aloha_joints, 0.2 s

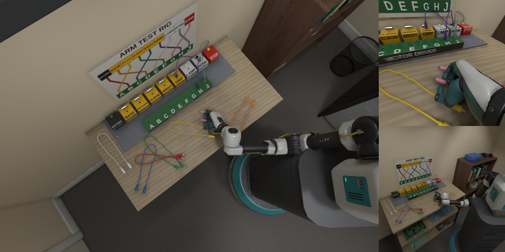R joints 14 -2 83 -43 -70 111, 529 -328 -4, 53 -3 -84, -5 -100 0, 11, tips 18 29 106, 18 65 107, 7 44 74, -10 40 66, -21 39 60. Torso joints 312. Base. Camera 624 -89 1096, -1 -19 -98, -100 3 1
[0.247, -0.027, 1.452, -0.755, -1.218, 1.933, 0.11, 0.018, 0.029, 0.106, 0.018, 0.065, 0.107, 0.007, 0.044, 0.074, -0.010, 0.040, 0.066, -0.021, 0.039, 0.060, 0.312, 0.000, 0.000, 0.000]

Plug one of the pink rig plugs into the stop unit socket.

[0.244, -0.027, 1.444, -0.757, -1.212, 1.940, 0.05, 0.017, 0.034, 0.107, 0.018, 0.061, 0.108, 0.007, 0.044, 0.074, -0.010, 0.040, 0.066, -0.021, 0.039, 0.059, 0.312, 0.000, 0.000, 0.000]
